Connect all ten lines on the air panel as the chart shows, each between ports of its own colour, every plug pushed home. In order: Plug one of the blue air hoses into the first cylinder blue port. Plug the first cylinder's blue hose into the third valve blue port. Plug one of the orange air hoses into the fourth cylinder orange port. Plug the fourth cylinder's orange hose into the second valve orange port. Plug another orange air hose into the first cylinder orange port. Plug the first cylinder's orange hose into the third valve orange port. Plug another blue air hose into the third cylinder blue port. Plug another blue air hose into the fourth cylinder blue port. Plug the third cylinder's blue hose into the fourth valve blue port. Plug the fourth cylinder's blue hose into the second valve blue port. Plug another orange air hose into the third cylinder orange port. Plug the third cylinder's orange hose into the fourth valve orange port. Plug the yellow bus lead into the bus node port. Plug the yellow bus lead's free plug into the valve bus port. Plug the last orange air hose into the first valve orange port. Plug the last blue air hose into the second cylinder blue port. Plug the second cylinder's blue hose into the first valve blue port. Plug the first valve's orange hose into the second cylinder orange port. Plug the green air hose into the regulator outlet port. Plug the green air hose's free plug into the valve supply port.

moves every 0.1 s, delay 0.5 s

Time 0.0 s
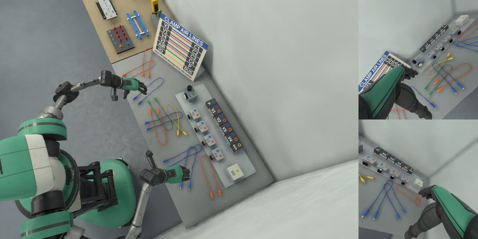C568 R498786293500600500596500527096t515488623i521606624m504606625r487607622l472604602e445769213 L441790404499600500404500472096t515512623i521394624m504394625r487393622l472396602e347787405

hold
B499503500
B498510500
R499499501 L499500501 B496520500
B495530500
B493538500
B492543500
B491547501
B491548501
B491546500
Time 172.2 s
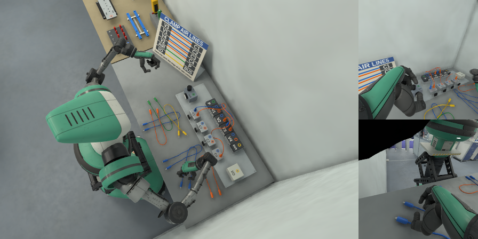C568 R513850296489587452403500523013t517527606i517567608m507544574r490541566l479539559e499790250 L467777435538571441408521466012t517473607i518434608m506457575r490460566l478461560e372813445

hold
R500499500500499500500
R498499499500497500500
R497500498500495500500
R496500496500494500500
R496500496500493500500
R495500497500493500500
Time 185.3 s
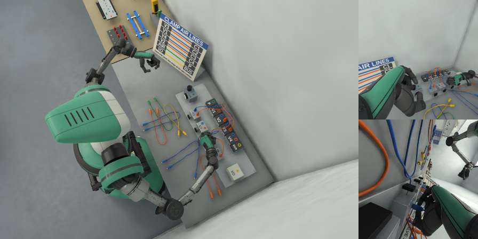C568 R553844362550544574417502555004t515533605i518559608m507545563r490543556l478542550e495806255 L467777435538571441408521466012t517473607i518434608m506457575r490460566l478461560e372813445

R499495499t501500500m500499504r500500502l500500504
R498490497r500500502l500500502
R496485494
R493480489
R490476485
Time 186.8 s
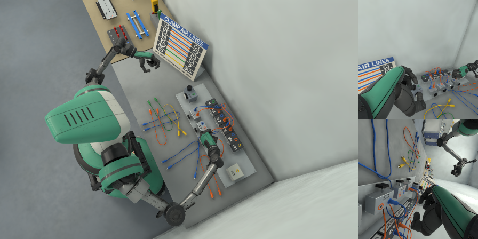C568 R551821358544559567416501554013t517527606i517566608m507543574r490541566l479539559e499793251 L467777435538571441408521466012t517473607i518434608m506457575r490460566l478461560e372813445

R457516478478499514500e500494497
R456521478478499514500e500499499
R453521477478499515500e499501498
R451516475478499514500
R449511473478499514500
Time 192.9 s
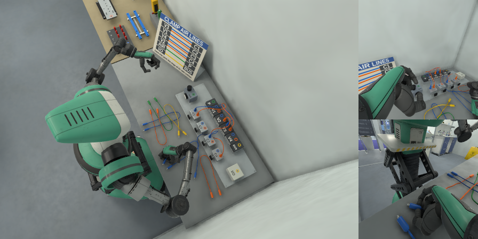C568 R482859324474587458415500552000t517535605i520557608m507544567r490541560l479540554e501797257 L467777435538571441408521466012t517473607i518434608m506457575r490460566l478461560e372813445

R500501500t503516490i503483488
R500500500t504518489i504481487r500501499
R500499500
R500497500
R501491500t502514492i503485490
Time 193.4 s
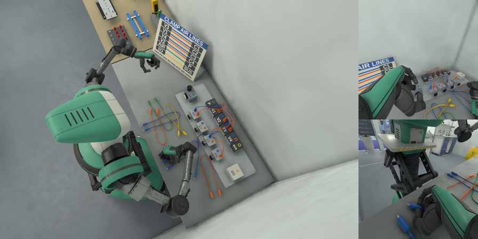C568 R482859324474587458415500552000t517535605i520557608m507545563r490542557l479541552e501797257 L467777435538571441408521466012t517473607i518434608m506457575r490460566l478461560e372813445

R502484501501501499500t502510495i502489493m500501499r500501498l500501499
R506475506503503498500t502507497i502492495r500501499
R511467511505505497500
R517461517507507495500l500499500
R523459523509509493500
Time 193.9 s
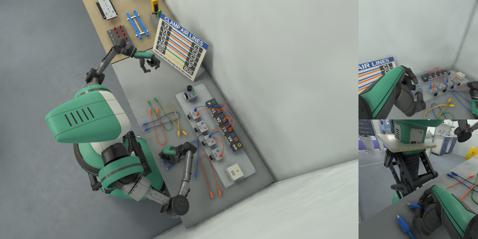C568 R482859324474587458415500552000t518535605i518557608m507545563r490543556l478542551e501797257 L467777435538571441408521466012t517473607i518434608m506457575r490460566l478461560e372813445

R529462529511511491500m500500501
R532469533512512490500i501491494e506487505
R532477533511512491500t501510495i501489493r500500501l501500501
R530485531509510491500t502512494i502487492
R523491524507507493500t502514492i502486490
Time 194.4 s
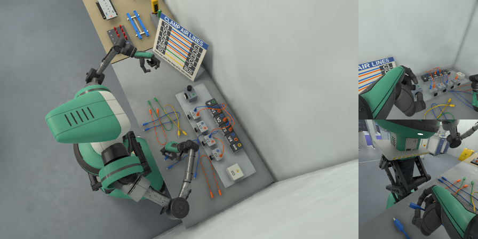C568 R487845329476591465419500558001t518535605i520557608m507546562r490543555l478543550e501792255 L467777435538571441408521466012t517473607i518434608m506457575r490460566l478461560e372813445

R515494516504505495500t503516491i504484489
R508497508502503497500t503518490i504482487
Rt502514493i503486490r499500499l500500499
R500500501t501509496i502490494m500500499l500501499
Rt502507497i502492495
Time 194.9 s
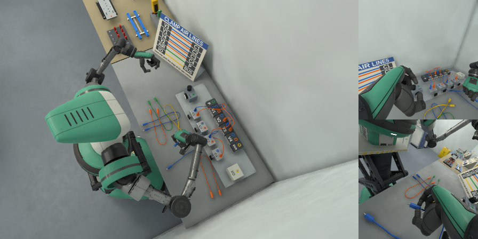C568 R503830346486598487432500573001t518535605i518557608m507546563r490543556l478542551e504787258 L467777435538571441408521466012t517473607i518434608m506457575r490460566l478461560e372813445

R500500500
Rl500499500
hold
R500501500
hold
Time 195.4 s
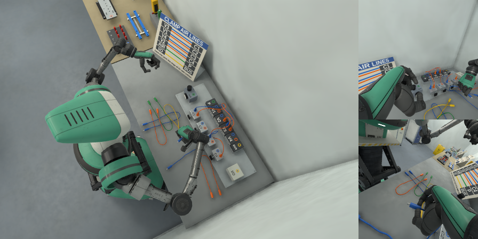C568 R507829351491599492435500576001t518535605i518557608m507546562r490543555l478542550e505787260 L467777435538571441408521466012t517473607i518434608m506457575r490460566l478461560e372813445

hold
hold
B499501500
B495507500
R499499500 B489516500
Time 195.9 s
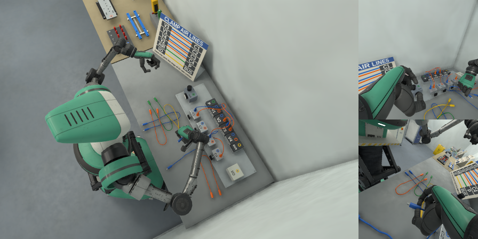C568 R507829351491599492435500576001t519535605i520557608m507546562r489543555l477542550e505787260 L467777435538571441408521466012t517473607i518434608m506457575r490460566l478461560e372813445

B485523500
B483525500
R498499501 B486521500
B492512500
hold
hold
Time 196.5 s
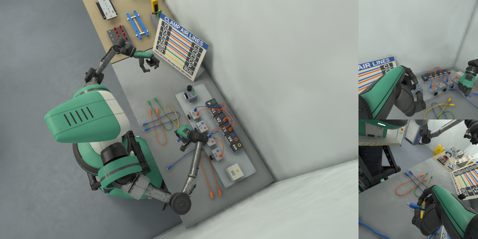C568 R505830352490599492435500576001t519535605i520557608m507546562r489543555l477542550e502787262 L465777436538571441408520466012t517473607i518434608m506457575r490460566l478461560e368813447

hold
hold
hold
hold
hold
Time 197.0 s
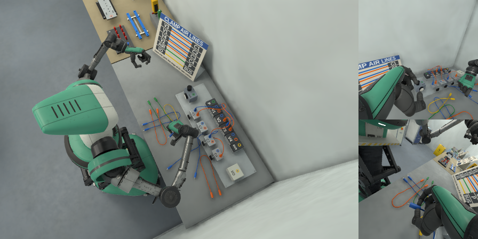C568 R495829358491599491435501576001t519535605i520557608m507546562r489543555l477542550e493787267 L454777442538571441408521466012t517473607i518434608m506457575r490460566l478461560e360813452

Ri501491494m500499501l501500501
hold
hold
hold
R504499498501502498500
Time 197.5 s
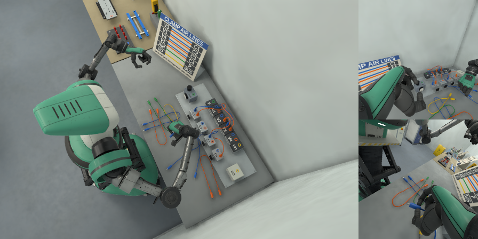C568 R495829358491599491435501576001t519535605i520557608m507546562r489543555l477542550e493787267 L455777442538571441408521466012t517473607i518434608m506457575r490460566l478461560e360813452

R510499496503504496500
R520498493507508491500
R528497490509513487500
R535497487511516483500
R540497486511518480500
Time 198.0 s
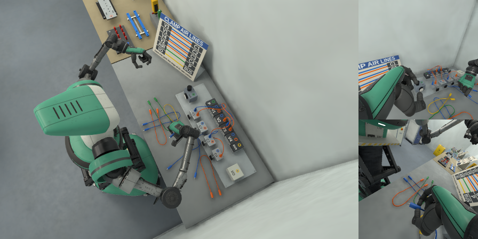C568 R495829358491599491435500576001t519535605i519557608m507545563r489543555l478542551e493787267 L455777442538571441408521466012t517473607i518434608m506457575r490460566l478461560e360813452

R541495486511519478500t501508497i502490494
R541492487510519477500t501510496i502488492
R539487488507519477500t501513494i502486490
R537482489506519476500t502515492i501484488
R536479490504519475500t503517491i502483487
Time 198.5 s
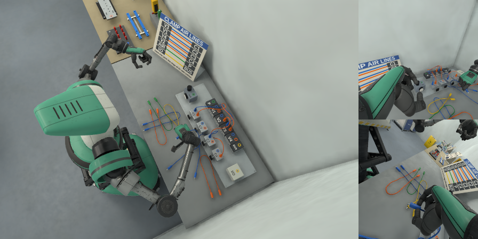C568 R508828354509600504450501586001t519535605i519557608m507545563r489543555l478542551e488784256 L455777442538571441408521466012t517473607i518434608m506457575r490460566l478461560e360813452

R535479491503519475500t503519489i503481485
R535486492501519475500t504519489i504482486
R535497492499519475500t504521488i505480485
R534512493498519476500
R532523494497517478500
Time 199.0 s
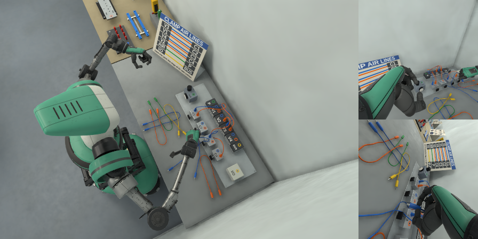C568 R530822347550586508482501598001t518535606i520557608m507545563r489543555l478542551e479780244 L455777442538571441408521466012t517473607i518434608m506457575r490460566l478461560e360813452

R527530495497514482500e509524518
R523532495497511486500e508520517
R518529496498506491500e504517512
R513524496499503496500e501513508
R508517497t503519490i504481487e500507504
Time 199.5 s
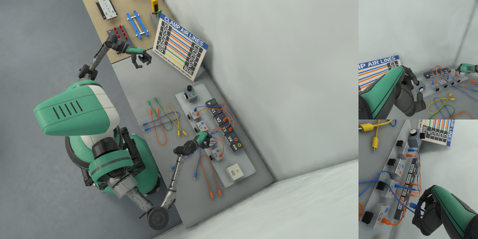C568 R550817342581558486516501599000t518535606i519556607m507545563r489543555l478542551e480784246 L455777442538571441408521466012t517473607i518434608m506457575r490460566l478461560e360813452

R505510499t502514493i503485490m500501499l500501499
R502505499t502510496i503488493
Rt502509496i502489493
R500500500l501500500
Rm500500501
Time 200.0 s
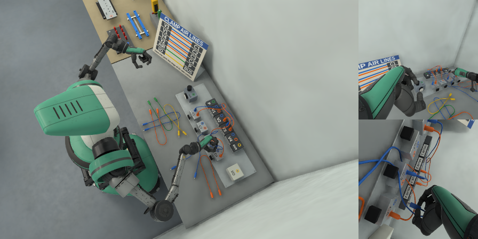C568 R561831339587539471532500595000t518535606i519556607m507545563r489543555l478542551e483793253 L455777442538571441408521466012t517473607i518434608m506457575r490460566l478461560e360813452

hold
R502501499500500499500
R503503498
R504504497499500499500
R504504498
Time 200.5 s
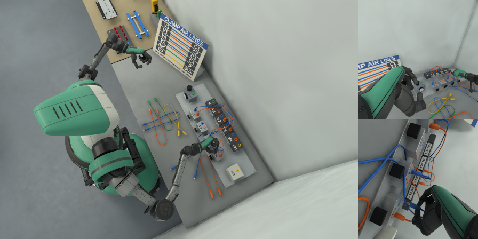C568 R563834338587539470532500595001t519535606i519556608m507546562r489543555l477543550e483794253 L455777442538571441408521466012t517473607i518434608m506457575r490460566l478461560e360813452

R503504498499499499500
R503504498
R503504498499500499500
R502504499
R501504499
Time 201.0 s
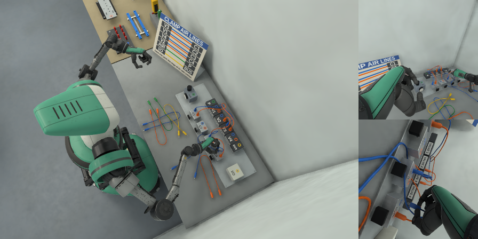C568 R564835337588538470532500595001t519535606i519556608m507546563r489543555l478542550e483795253 L455777442538571441408521466012t517473607i518434608m506457575r490460566l478461560e360813452

R500504499
R500504500
R500504500
R500504500
R500504500
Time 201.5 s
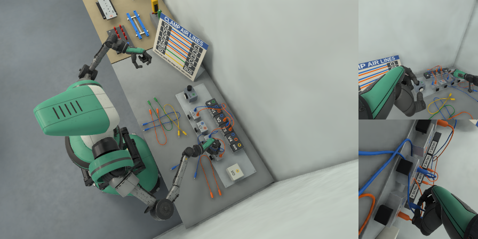C568 R566837337588536470532501595001t519535606i519556608m507546563r489543555l478542550e483795254 L455777442538571441408521466012t517473607i518434608m506457575r490460566l478461560e360813452

R500505500
R500506499501500501500t501511495i502488492l500499501
R500507499t502514493i503486490
R500508499t502516492i502483488
R499510499t503517491i502481486l501500500
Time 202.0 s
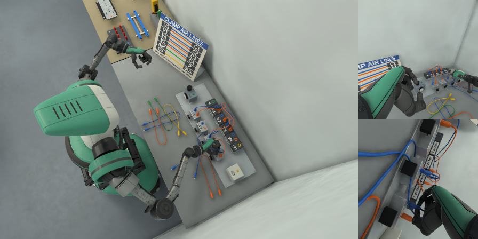C568 R566839337588536470532501595001t519535606i519556608m507546563r489543555l478542550e483796254 L455777442538571441408521466012t517473607i518434608m506457575r490460566l478461560e360813452

R499510499t505519490i504480485
R499511499t506520488i505479484
R500511499
R500511499
R500512499
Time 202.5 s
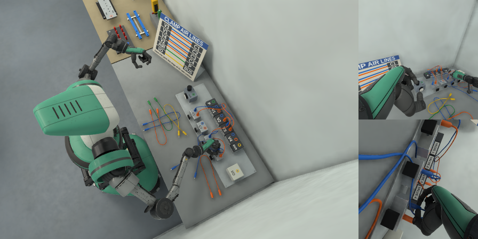C568 R566841337588537470532500595001t517535606i519557608m507546563r489543555l477542551e482797255 L455777442538571441408521466012t517473607i518434608m506457575r490460566l478461560e360813452

R501501500500500500500
R500501500500500501500t504521487i505480486
hold
hold
hold
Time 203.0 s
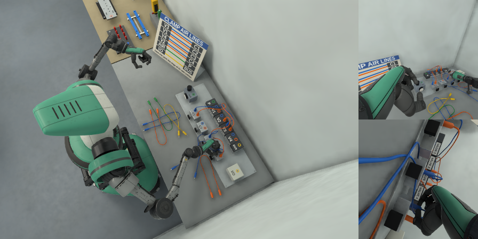C568 R566842337588536470532500595001t516535606i519556608m507546563r489543555l478542551e482798255 L455777442538571441408521466012t517473607i518434608m506457575r490460566l478461560e360813452

hold
R500502500499500501500t503520487i504481486 L501501500
Rt501510495i502490495 L504503498501500501500
R499501500t500499500i500499500 L508507495501499503500
R499499500i500501500 L515513490503498506500
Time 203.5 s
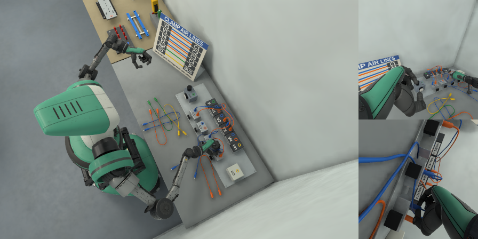C568 R566842337588537470532500595001t517535606i519556608m507546563r489543555l478542551e482798255 L455777442538571441408521466012t517473607i518434608m506457575r490460566l478461560e360813452

R499496499t501498500i500502500 L521519485504496508500
R496490501t500498500i500502499 L524522483505496508500
R492483503t500497499i500502499 L523522484504496508500
R485478505t500493501i499508499m500499505r500499502l500499501 L517517488503497506500
R480474506501500501500t500495501i499507500m500498507r501498506l501498505 L511511492502498504500
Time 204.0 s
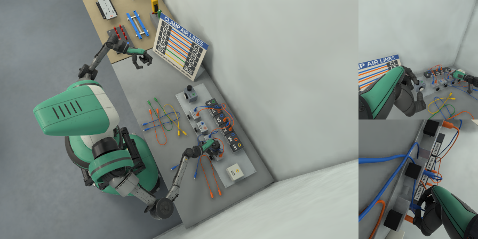C568 R565842337588537470532501595001t517535606i519557608m507546563r489543555l478542551e482798255 L456779441537572441408519465012t517473607i518434608m506457575r490460566l478461560e360812452

R476472506502501505500m500498507r500499504l501499504 L505505496501499502500
R475471503504503510500m499500506r500498506l501499506
R476471500507505516500m499500504r500499505
R479470497510507520500m500500503l500499504
R480470494512507524500r500500502l500500502
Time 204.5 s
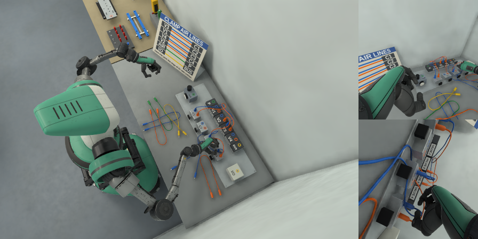C568 R562836338588537470532501595008t517530606i518562608m507545564r489543556l478541551e482796253 L467789434529581449408509461012t517473607i518434608m506457575r490460566l478461560e360801459

R481470492514508525500m500500501r500500502
R482470492516508525500
R483471492516508525500
R483471491517508525500
R483471490518508524500
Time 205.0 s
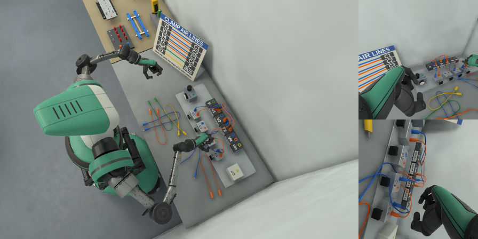C568 R549822339576557470537498593013t517527607i517567608m506543573r490541564l478539558e482789249 L468791433528582450408507460012t517473607i518434608m506457575r490460566l478461560e361800460

R483472490519508523500
R483472490520508522500
R483473489521508521500
R483473489522508521500
R483474489523509520500
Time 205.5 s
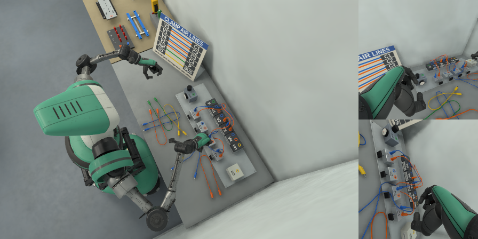C568 R538808335540590483551493586013t517527607i517567608m506543574r490541566l478539560e479780244 L468791433528582450408508460012t517473607i518434608m506457575r490460566l478461560e361800460

R483474489524509519500
R482475489524508518500e464481482
R482475489524508517500
R484478490523507515500
R487482491519506512500
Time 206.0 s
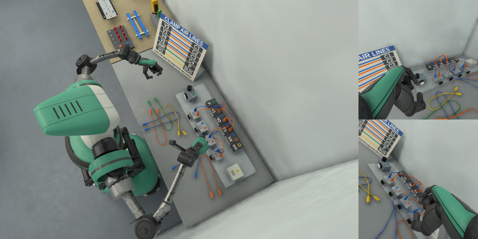C568 R527795331503599515566487574013t517527607i517567608m506543574r490541566l478539560e469772235 L468791433528582450408508460012t517473607i518434608m506457575r490460566l478461560e361800460

R491487494514504508500
R494492497509503505500
hold
R500499499
R500500500500500501500
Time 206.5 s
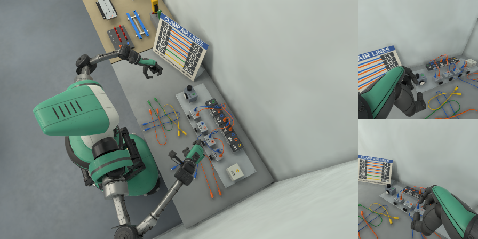C568 R517781327480582554580481557013t517527607i517567608m506543574r490541566l478539560e451762226 L468791433528582450408508460012t517473607i518434608m506457575r490460566l478461560e361800460

hold
hold
B500500499
B500499494
B499498483
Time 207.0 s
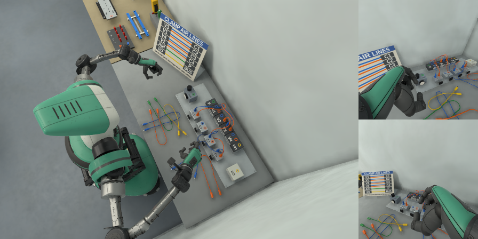C568 R514777326477571567584480550013t517527607i517567608m506543574r490541566l478539560e444761225 L468791433528582450408508460012t517473607i518434608m506457575r490460566l478461560e361800460

B499496470
B499495458
B498493448
B497492439
B497491431
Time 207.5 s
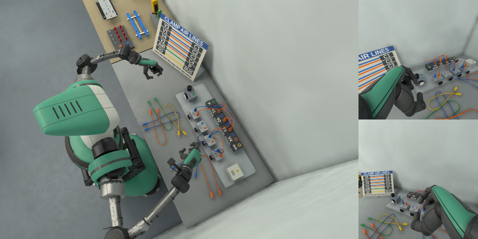C568 R514777325477571567585481549013t517527607i517567608m506543574r490541566l478539560e444761224 L470791432528582449408508461012t517473607i518434608m506457575r490460566l478461560e362800460

B497491425
B497491421
B497490420
B497490420
B497490423
